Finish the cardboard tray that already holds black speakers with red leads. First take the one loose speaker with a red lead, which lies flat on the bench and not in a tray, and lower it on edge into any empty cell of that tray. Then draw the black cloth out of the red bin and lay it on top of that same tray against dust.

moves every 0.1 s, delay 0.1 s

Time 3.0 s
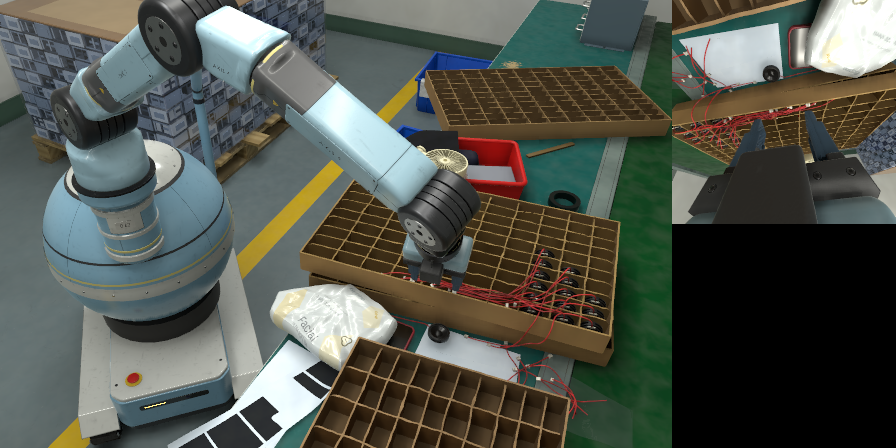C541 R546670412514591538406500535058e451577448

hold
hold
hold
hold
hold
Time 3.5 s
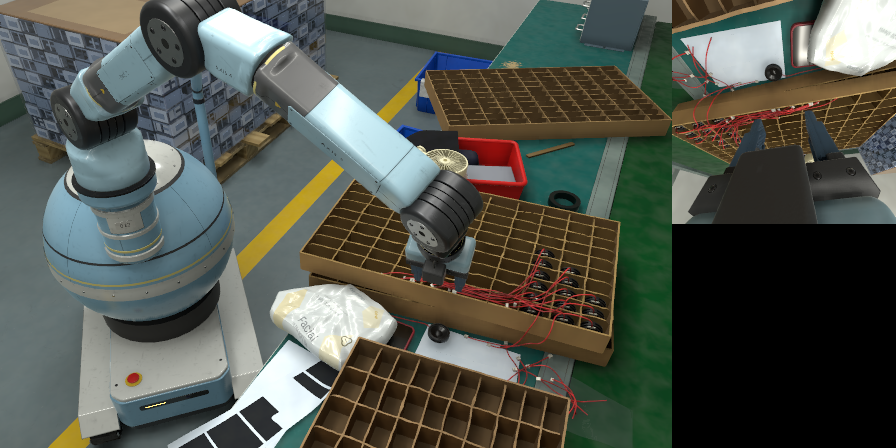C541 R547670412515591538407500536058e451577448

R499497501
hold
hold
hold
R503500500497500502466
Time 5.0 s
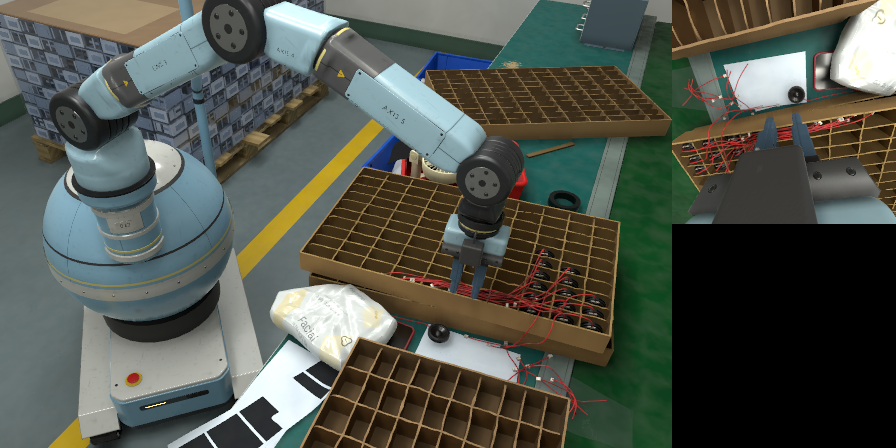C541 R559677411496599490407500536024e469582468

R507512504487500505500
R504512504490500504500
R503508503493500502500
hold
R500500502
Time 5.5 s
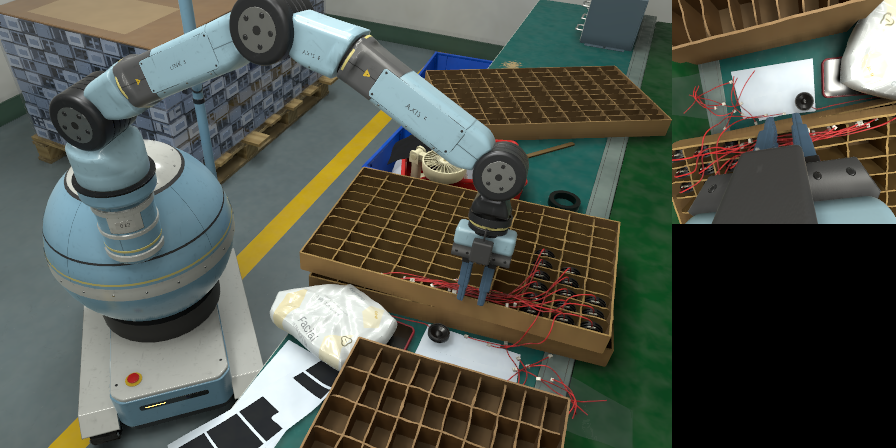C541 R562684413489595471407500536024e477588479

hold
hold
hold
R500500501
R500502502
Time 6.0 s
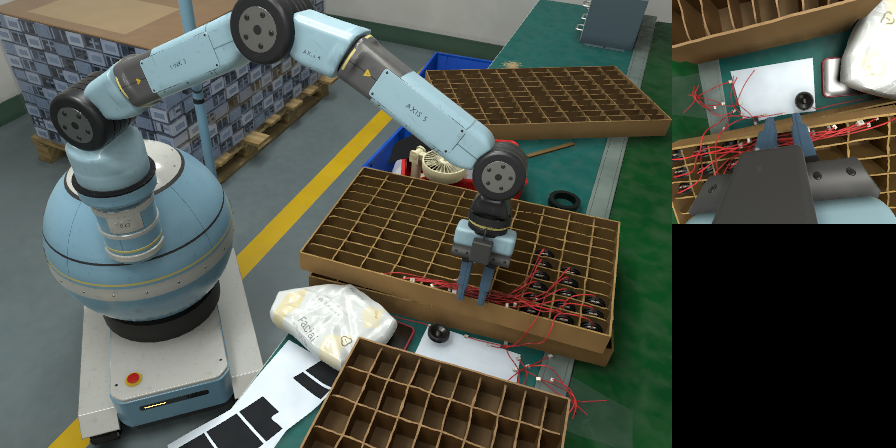C541 R562684413489595471407500536024e477588480

R501503503
R501502503
R501501504
R502500505
R502500506
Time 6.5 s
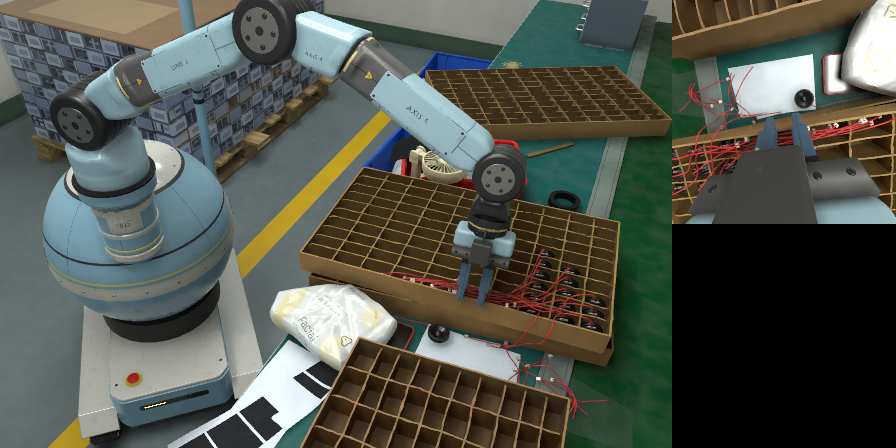C541 R562686414489595471407500536024e478589480

R502500506
R502499506
R502499506
R502499506
R502499505
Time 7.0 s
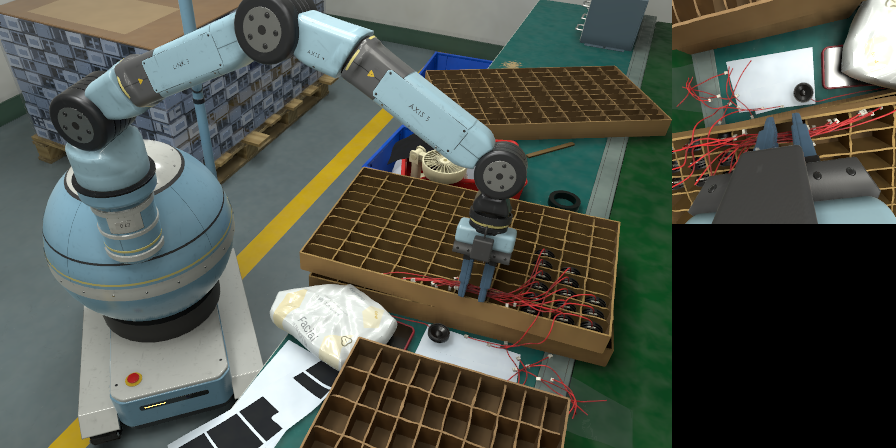C541 R563686417489595471407500536024e478589482

R502498505
R501498505
R501497505
R501497505
R502497506
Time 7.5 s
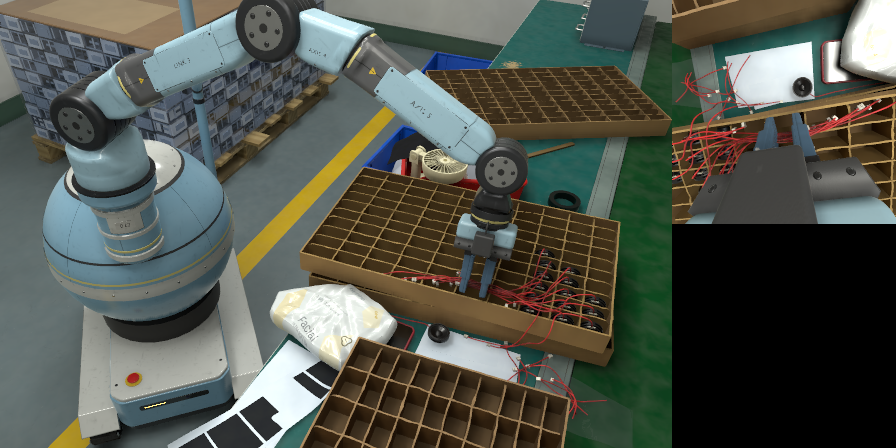C541 R564686420489595471407500536024e479589483

R502498506
R502498505
R501498504
R501498503
hold
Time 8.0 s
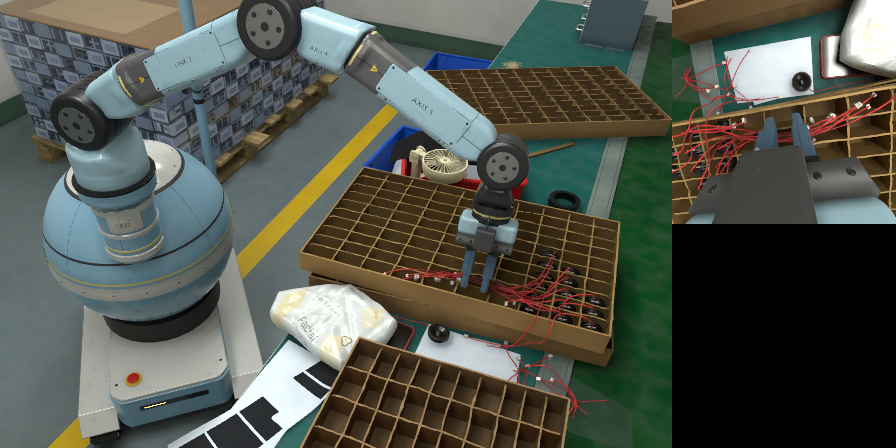C541 R565685422489595471407500536024e479588485

hold
hold
hold
hold
hold
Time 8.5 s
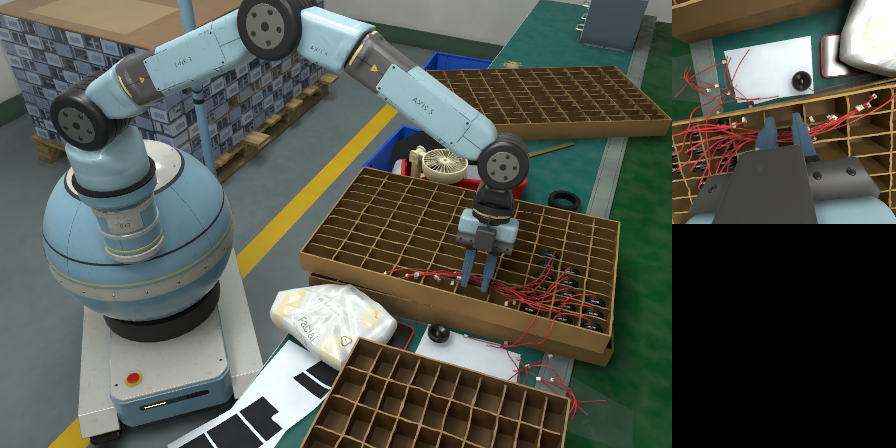C541 R565685422489595471407500536024e479588485

hold
hold
R499489499
R497482497501499500500
R492484494504497499500
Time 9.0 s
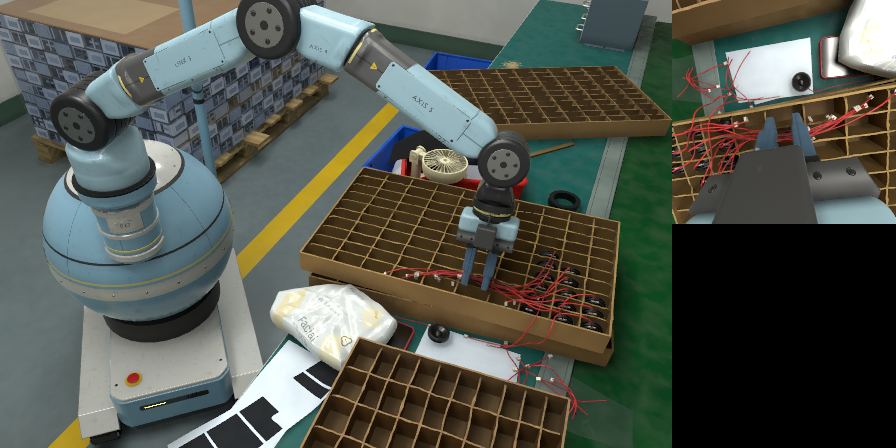C541 R565683422489595471407500536024e479588485

R488493492508494498532
R484499490511491498500
R482504490513489498500
R481505490513489497500
R482504491512490496500
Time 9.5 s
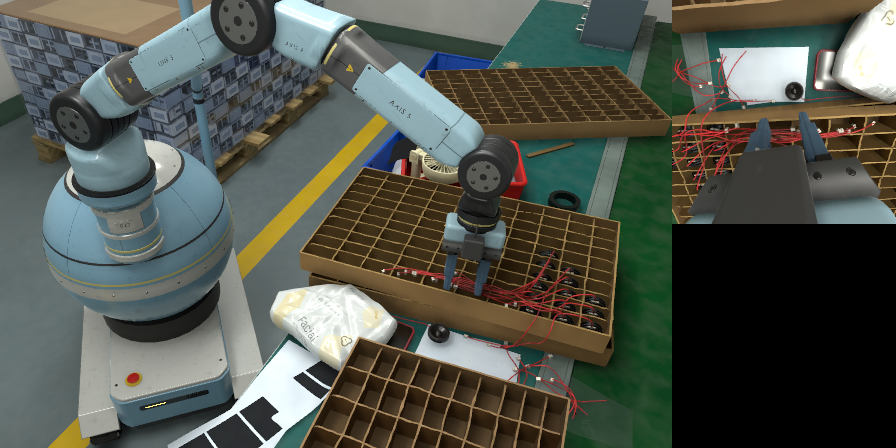C541 R558682416495599488402498521046e471581474

R484504492511492497500
R487502493509493498500
R491501496507495499500
R494500498505496499500
R497500499
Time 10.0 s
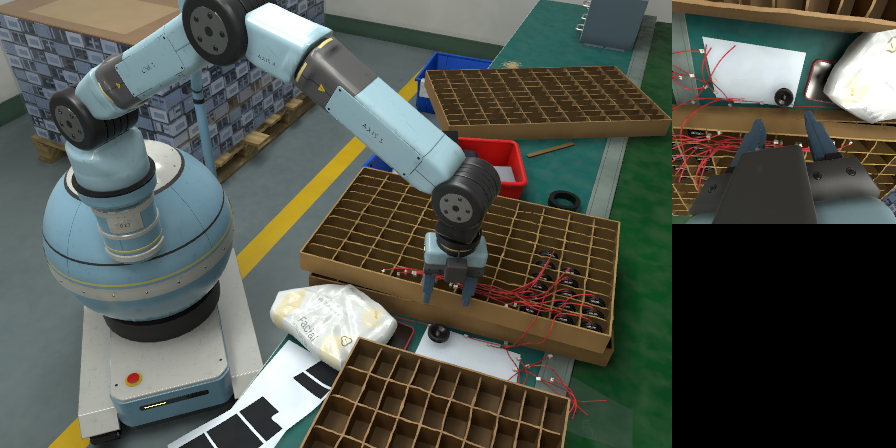C541 R551684413500600504400500508056e463579462

hold
hold
R499498500
hold
hold
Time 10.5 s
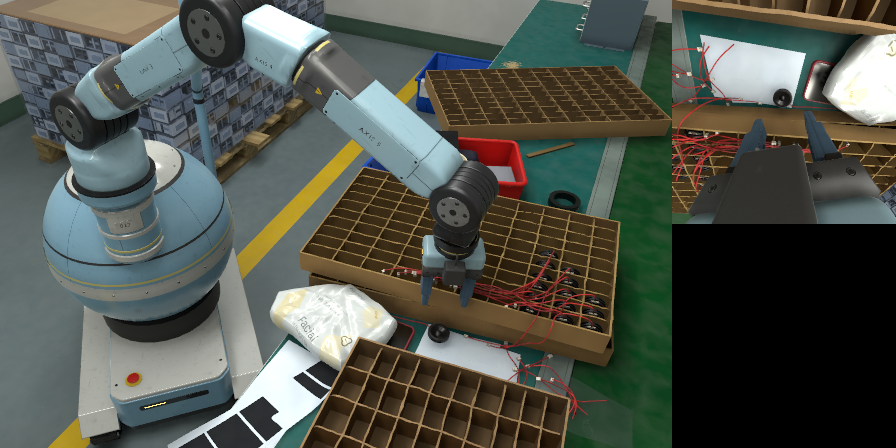C541 R550684413500600505400500507056e462579460

hold
hold
hold
R500508501
R500519501
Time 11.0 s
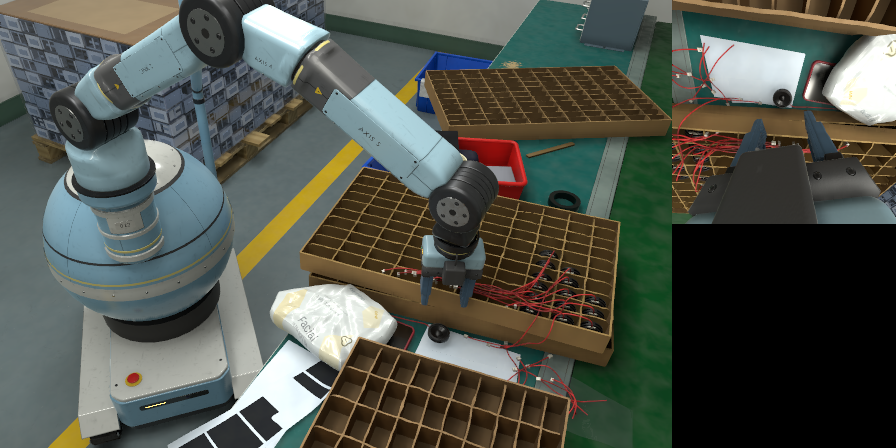C541 R550684412500600505400500507056e462579460

R501529502
R501533502
R500535503
R500531502
R500524502
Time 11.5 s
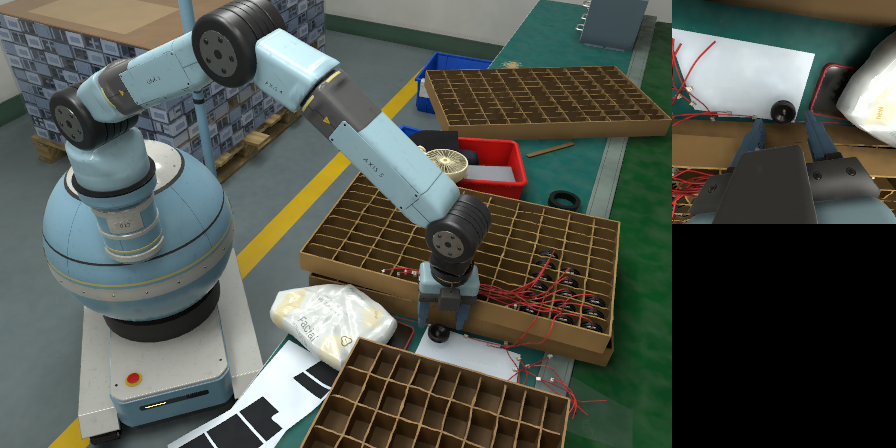C541 R550702413500600505400500507056e466586458

R500516501
R500507501
hold
hold
R500498501500500500474
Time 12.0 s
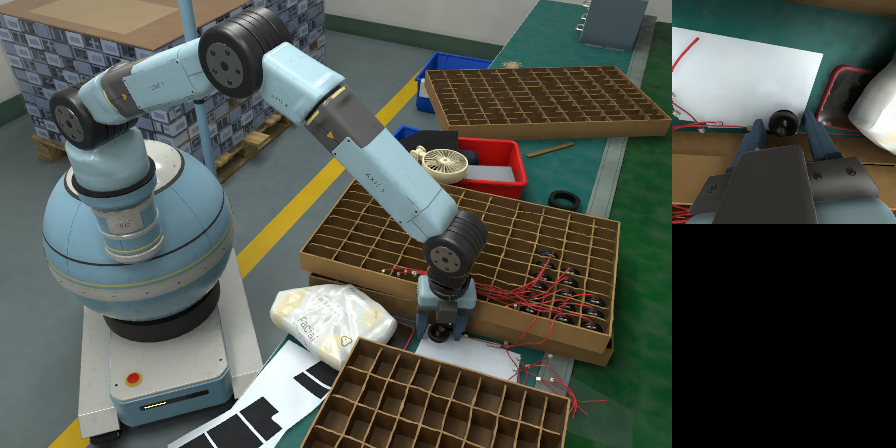C541 R550708414500600505400500507056e468591457

hold
hold
hold
hold
hold
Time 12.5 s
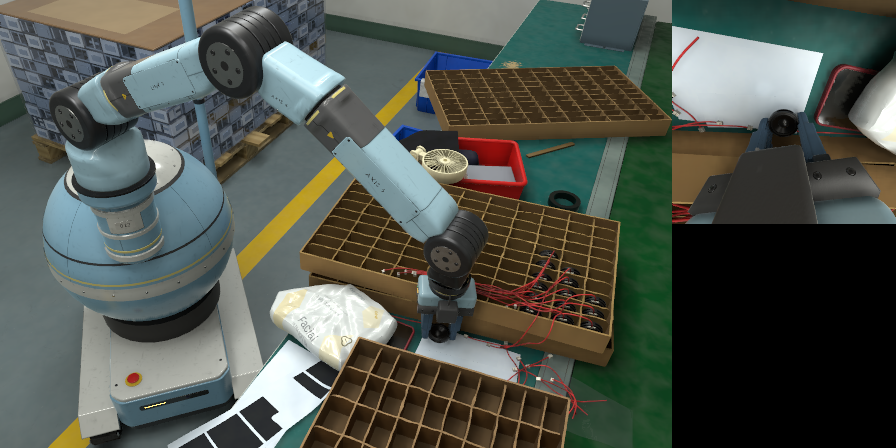C541 R551708414500600505400500507039e468591457

hold
hold
R500483498
R500466495
R502452493500498500500
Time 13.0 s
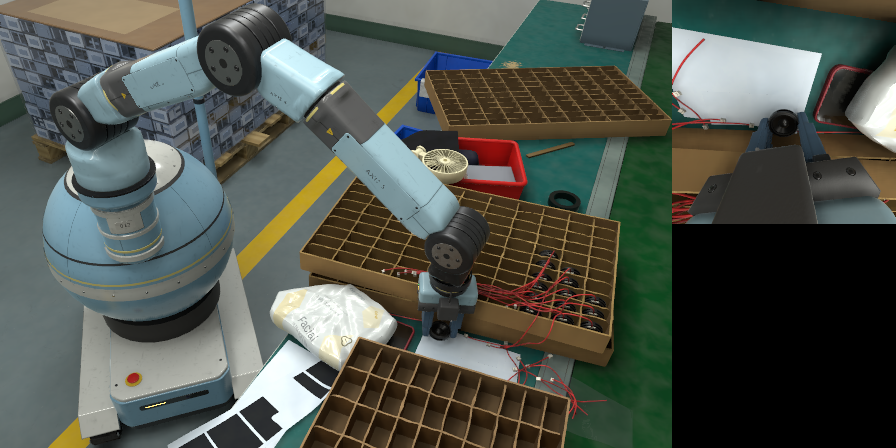C541 R551703413500600505400500507039e468590457

R503448493499495500500
R506444493498491500500
R508445493498487500500
R507452493498484500500
R505461494498482501500
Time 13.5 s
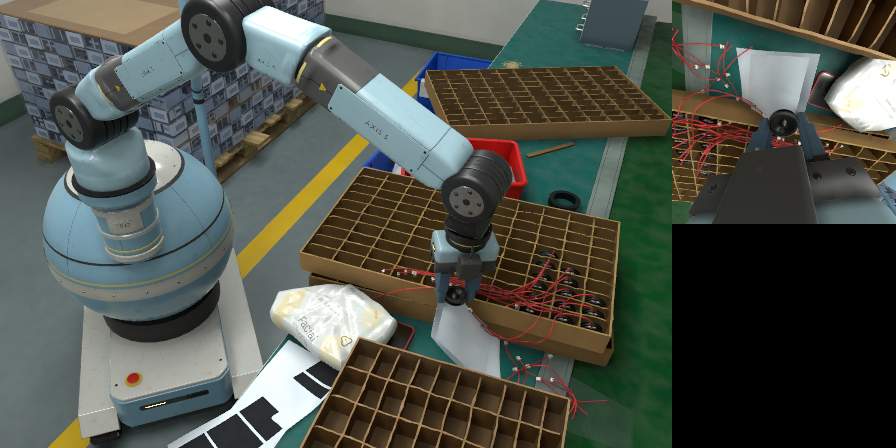C541 R554676409500600503400500491039e463581459

R503474495498481501500
R501484496498481501500
R500490496499481501500
R500493496499481501500
R499493496499481501500
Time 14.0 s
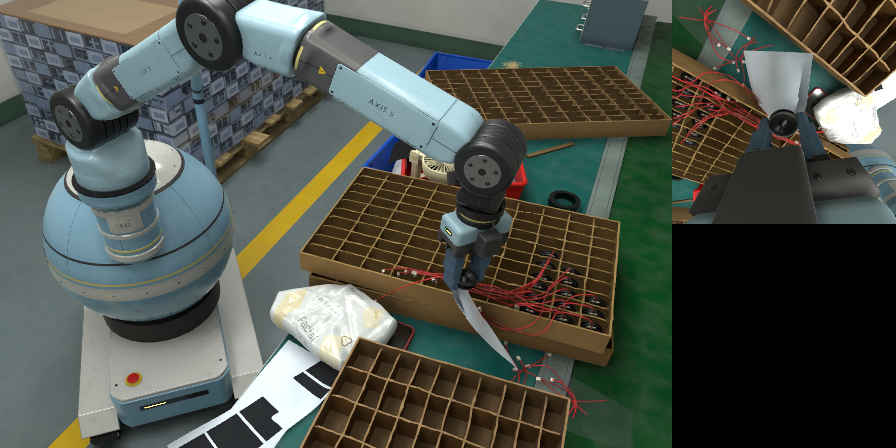C541 R555665406498600499410498456039e461580458

R499492497498481501500
R499493496498481501500
R499493497499481501500
R499493496499481502500
R499493496498481502500
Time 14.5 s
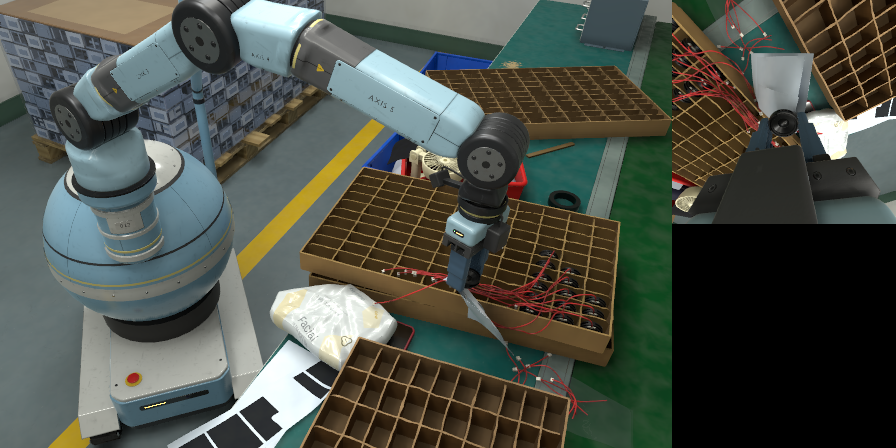C541 R554662404497600496432495427039e460579457

R500494497498481502500
R499493497498481503500
R499495497498482504500
R500496497497482505500
R500497497497482506500
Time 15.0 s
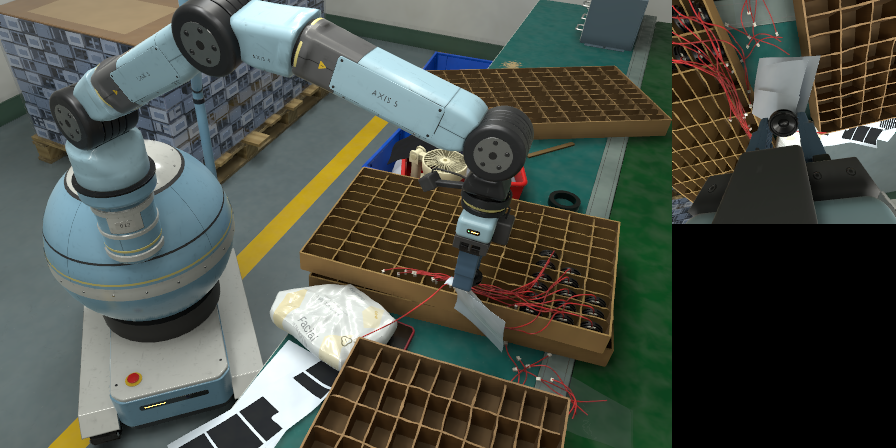C541 R554660401493599490462489408039e460580456

R500497498497482506500
R500498498496483507500
R500498498495483508500
R500499497495483508500
R500498497495483508500
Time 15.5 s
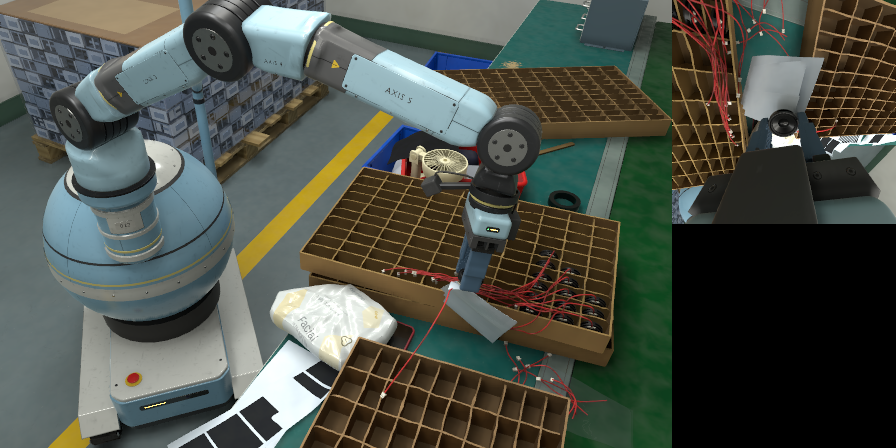C541 R554659400485597480497479402039e463583458

R501498498495483508500
R501498498495484508500
R500498497496484508500
R501499497496483509500
R501498497495483509500
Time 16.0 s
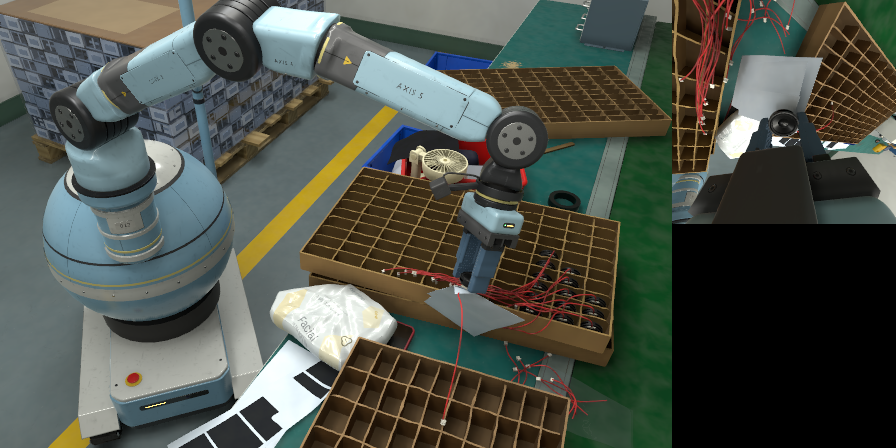C541 R555659398480592466531473409039e466584461

R502498498495484508500
R501497497494484509500
R501499497494484510500
R500500498494486511500
R499499497493487512500
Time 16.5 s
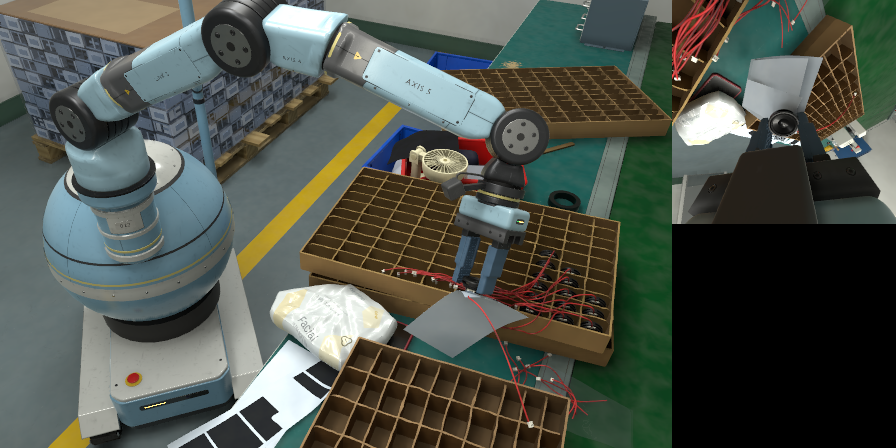C541 R555659396477584451561473426039e468584465

R500500496492488513500
R500500497491489514500e509509507
R499500496491491514500e510510508
R499499496491491514500e511510511
R500500497490491515500e511510512
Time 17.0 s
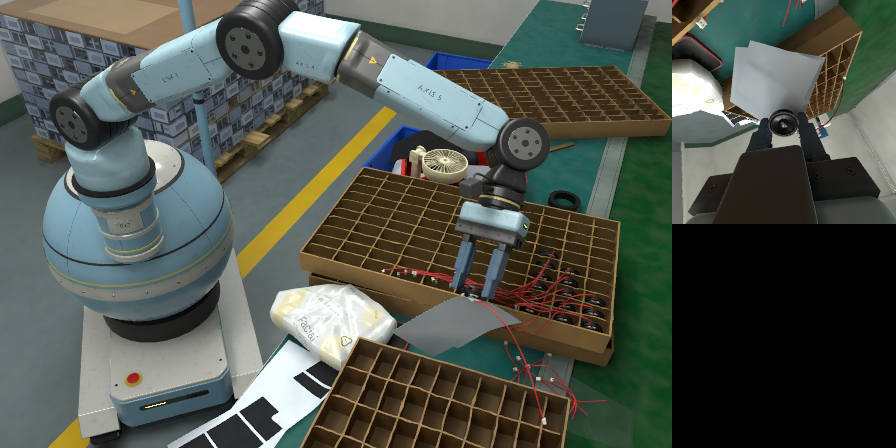C541 R555660394469568434581482444039e473588469

R499500497490492515500
R500500497490492514500
R500500497491492514500
R501500498492493512500
R500498498494495508500
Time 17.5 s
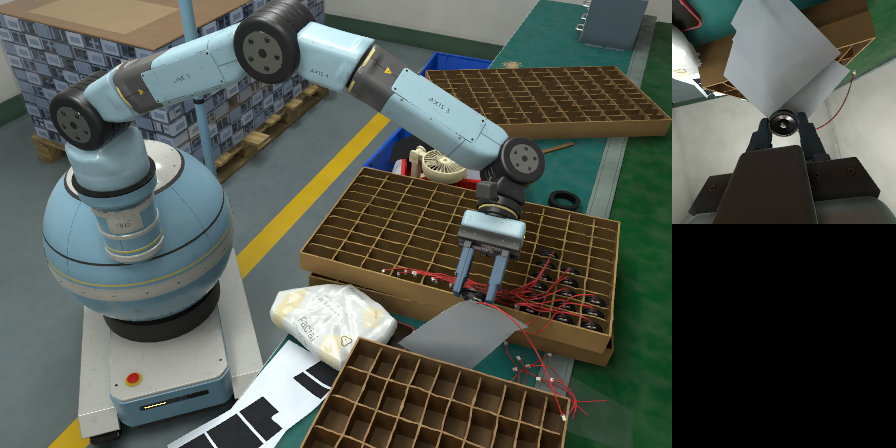C541 R555661392465546418591497459039e478593475

R500498500497498504500
hold
R500499501500500500500
hold
hold
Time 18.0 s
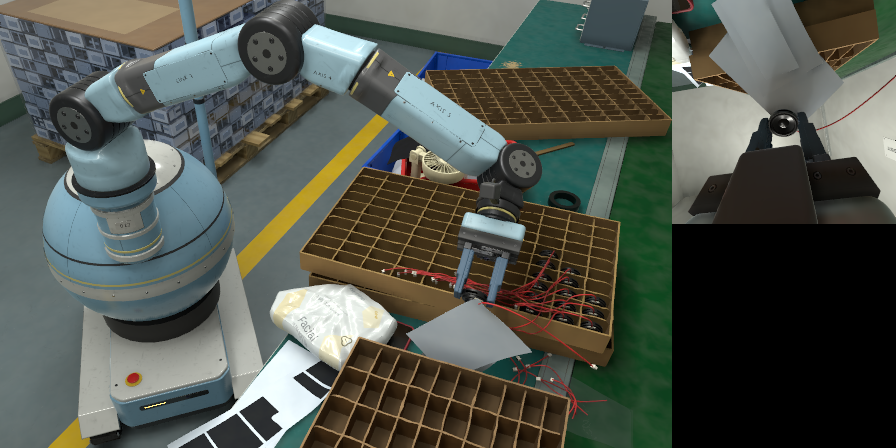C541 R555661391466541415593500462039e479594477

hold
hold
hold
hold
hold
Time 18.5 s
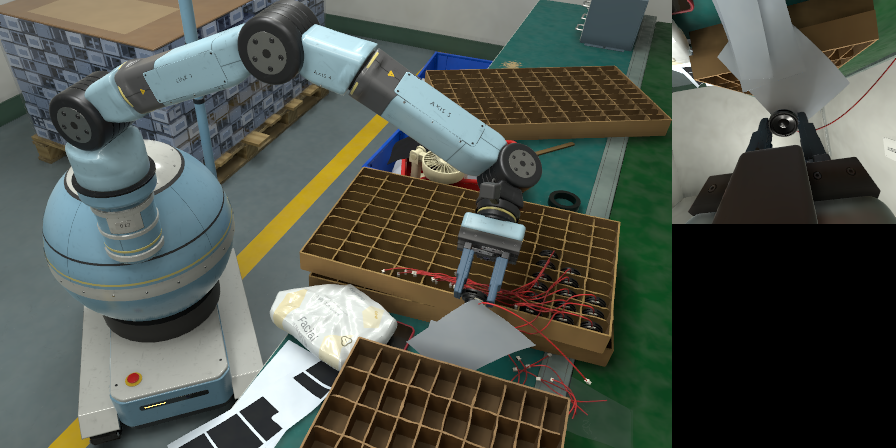C541 R555661391466541415593500462039e479594477

hold
hold
hold
hold
hold
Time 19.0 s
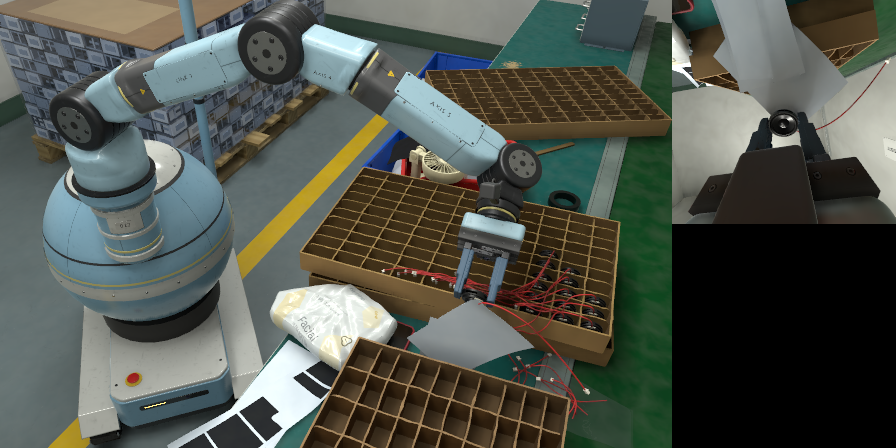C541 R555661391466541415593500462039e479594477

hold
hold
R503503508
R506508516499500500500
R508512522497499501500
R509513525496499502500
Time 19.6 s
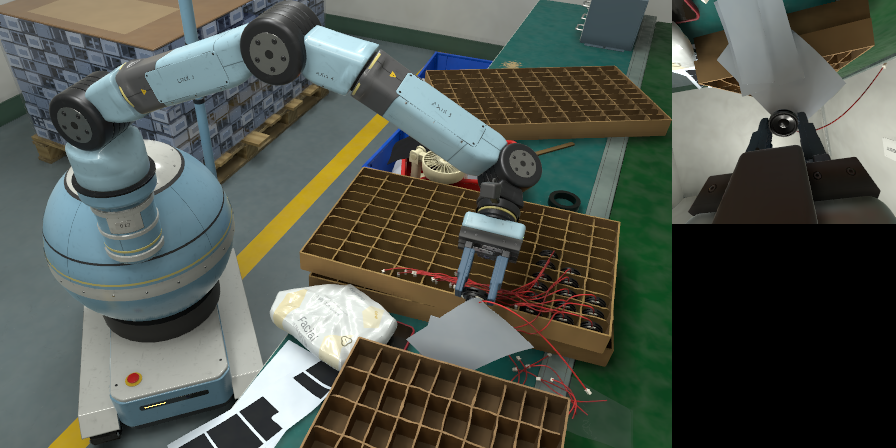C541 R557663395466540415593500462039e481595479

R509514526496499502500
R508515525496500502500
R505519522496500501500
R504520520
R501517514
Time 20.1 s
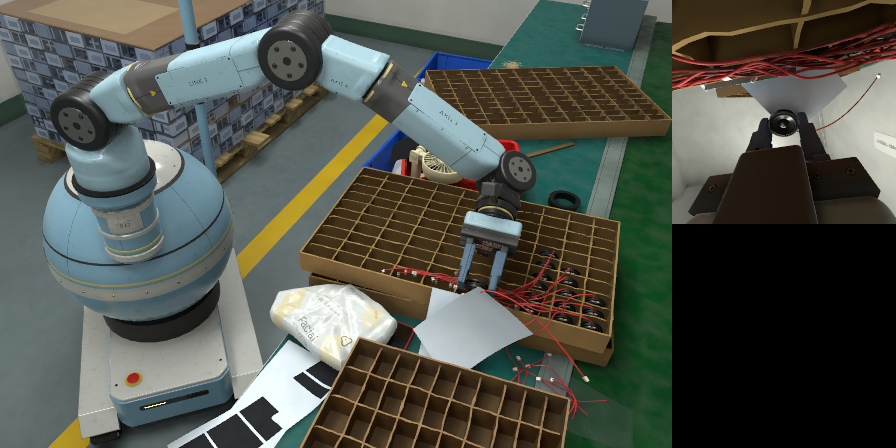C541 R561672408466533412593500464039e486602487

R501513511
hold
R500501502
hold
hold
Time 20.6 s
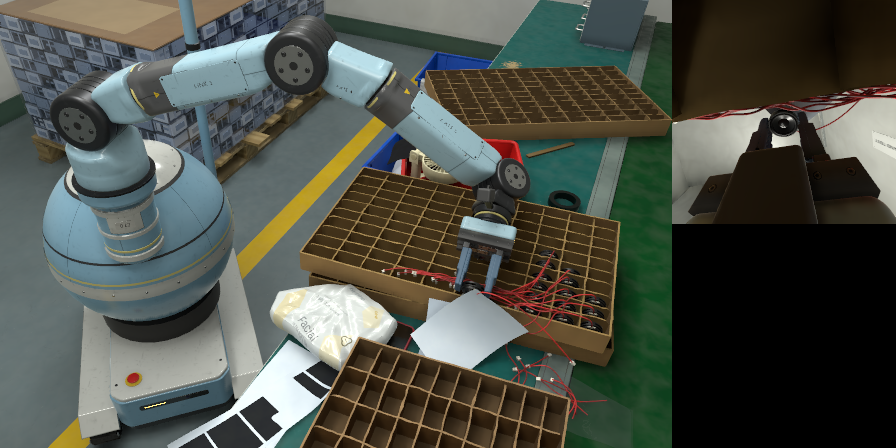C541 R561678412466533412593500464039e488605489

hold
hold
hold
hold
hold
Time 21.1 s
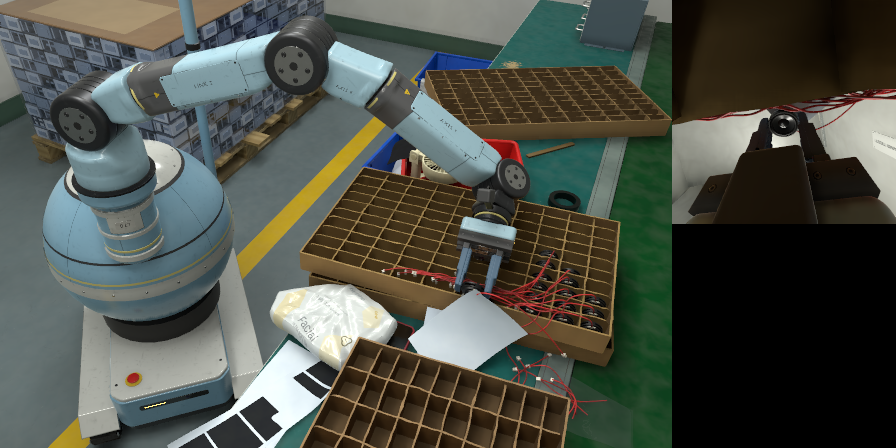C541 R561679412466533412593500464039e488605489

hold
hold
hold
hold
hold
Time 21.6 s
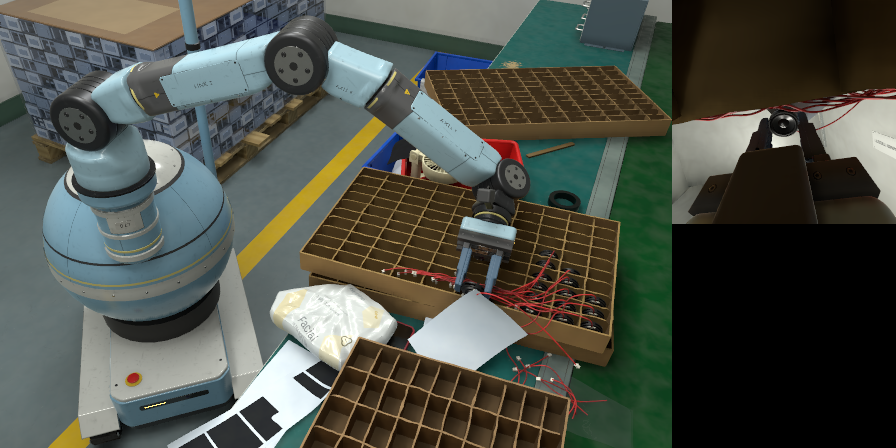C541 R561679412466533412593500464039e488605489

hold
hold
hold
hold
hold
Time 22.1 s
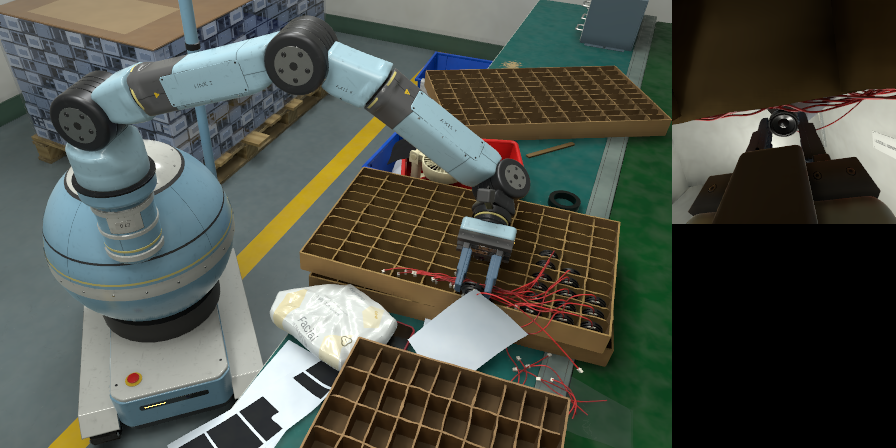C541 R561679412466533412593500464039e488605489

hold
hold
hold
hold
hold
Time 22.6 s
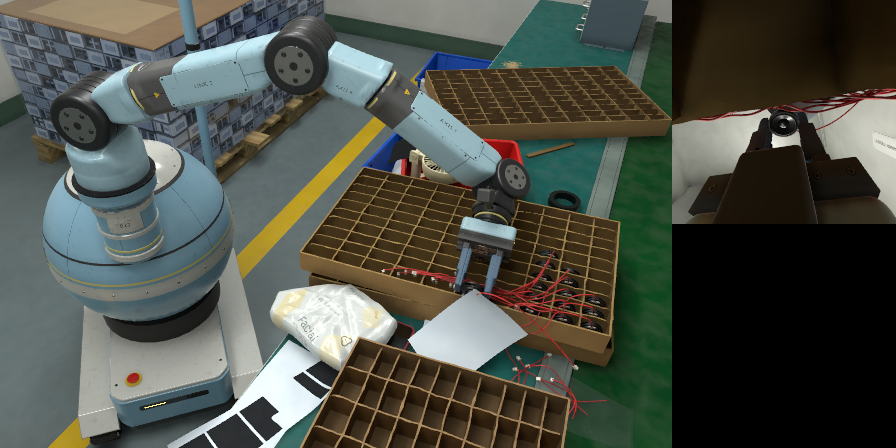C541 R561679412466533412593500464039e488605489

hold
hold
hold
hold
hold
R501500502
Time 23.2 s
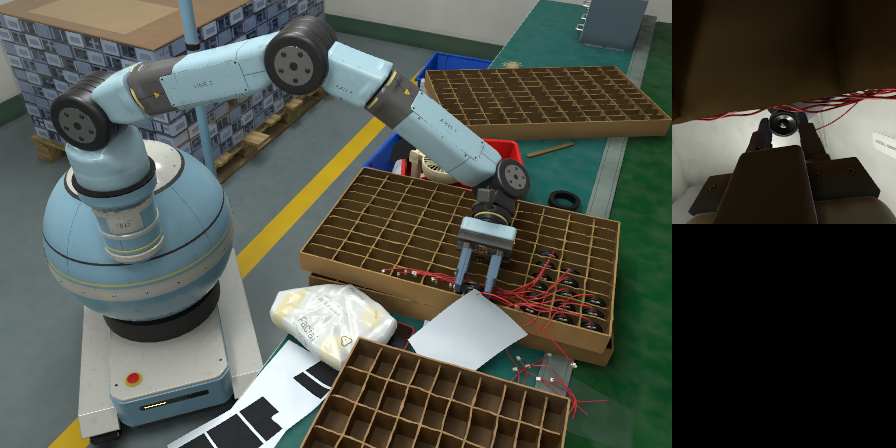C541 R561679412466533412593500464039e488605489

R502502503
R502503503
R502503503
R502503503
R502503503
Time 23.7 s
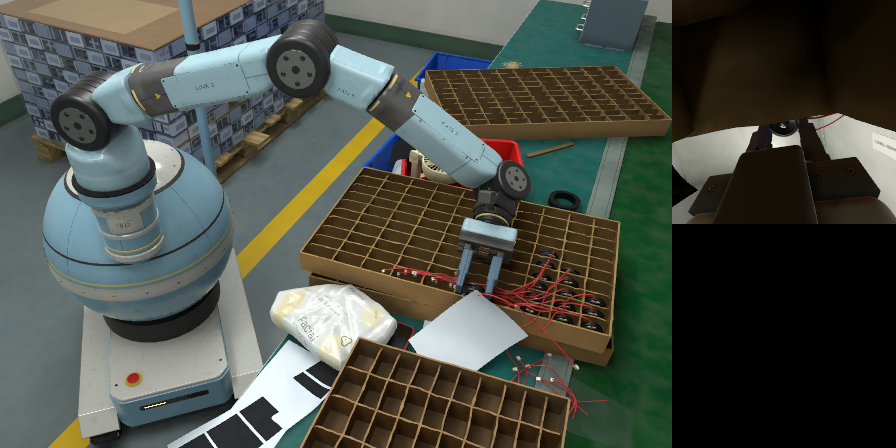C541 R562681414466533412593500464039e488607490

R501502503
R501502503
R501501503
R500499500
hold
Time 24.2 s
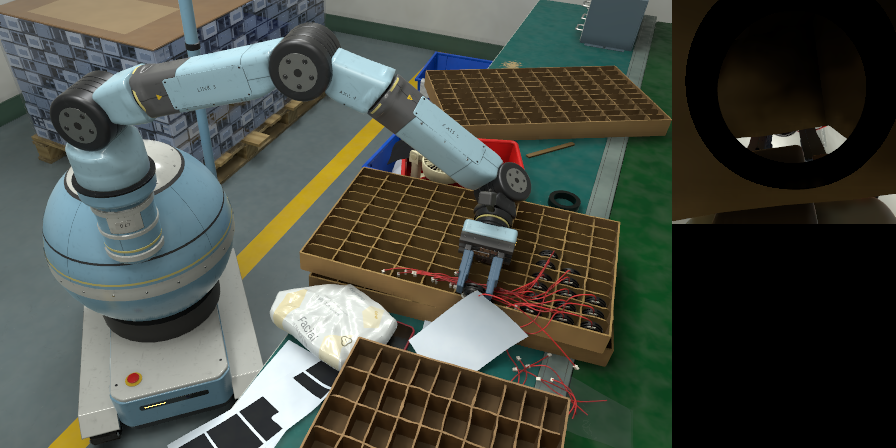C541 R563682414466532412593500463039e489609490

hold
hold
hold
hold
R500500501
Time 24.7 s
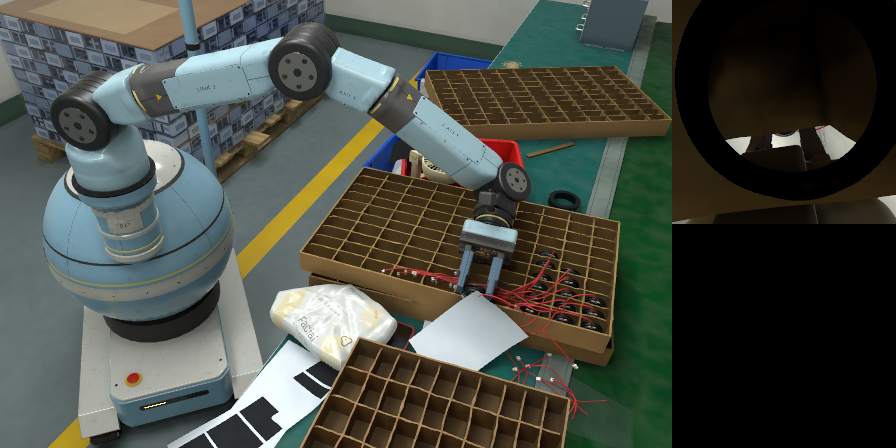C541 R563682414466533412593500464039e489608490

hold
hold
R500500502
hold
R500499502
R500499502
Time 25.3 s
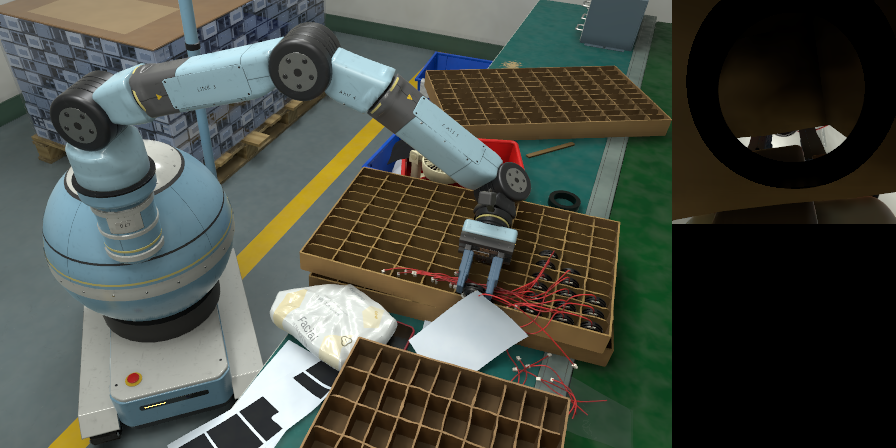C541 R563682414466532412593500464039e489608490

R501499503
hold
R501499502
R500499502
R501499503
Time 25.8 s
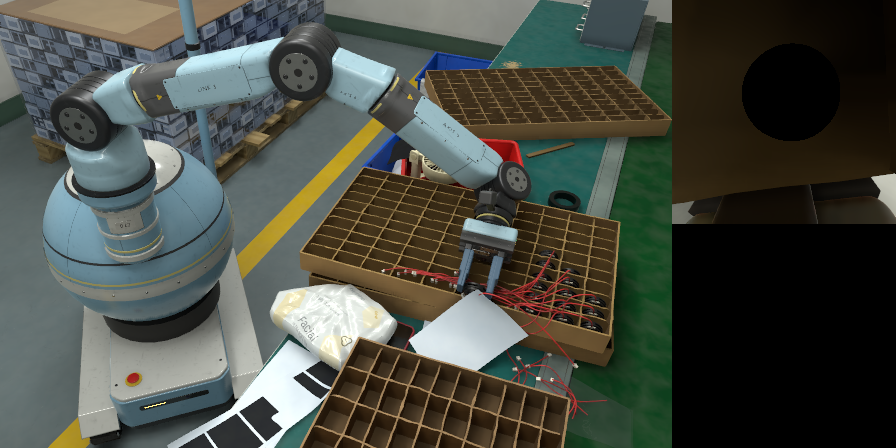C541 R563682415466533412593500464039e489609490

R501499503
R501499503
R501499503
hold
hold
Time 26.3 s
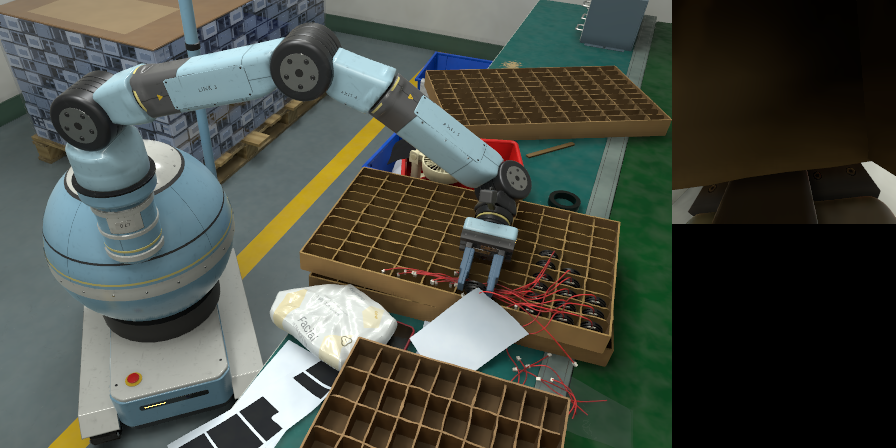C541 R564682417466533412593500464039e489609491

hold
hold
hold
hold
hold
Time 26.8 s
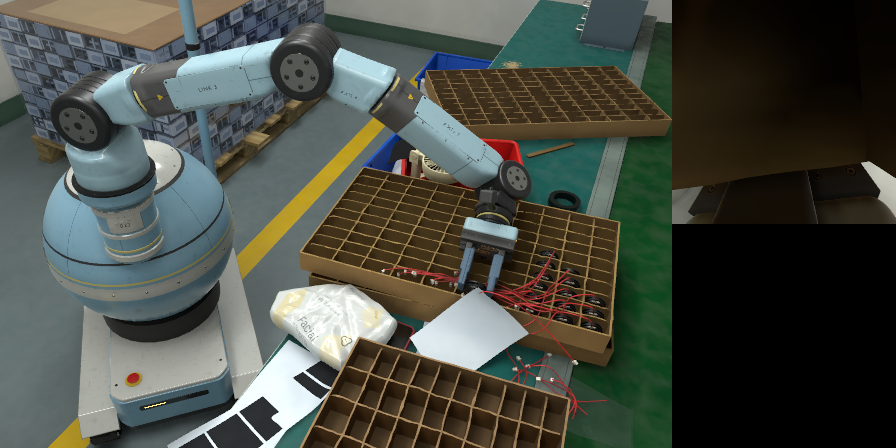C541 R564682417466533412593500464039e490609491

hold
R499499501500500501510
R499499501500500501508
R500498500500500500500
R500498500
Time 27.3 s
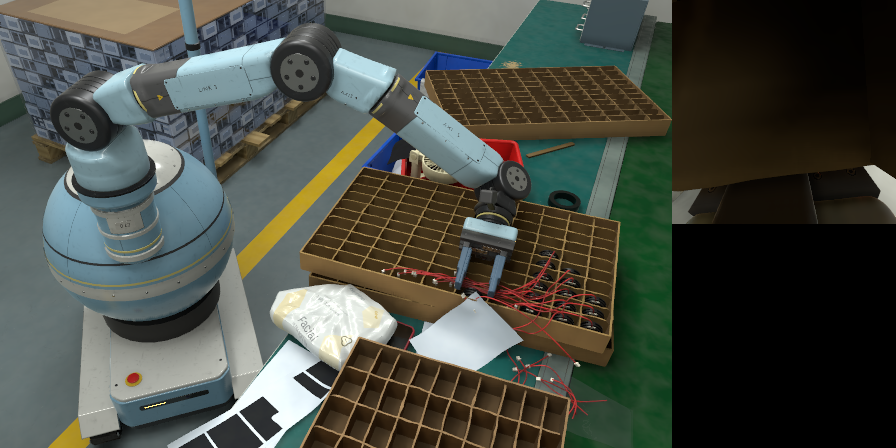C541 R564683417465533412593500464047e490609491

hold
hold
hold
hold
hold
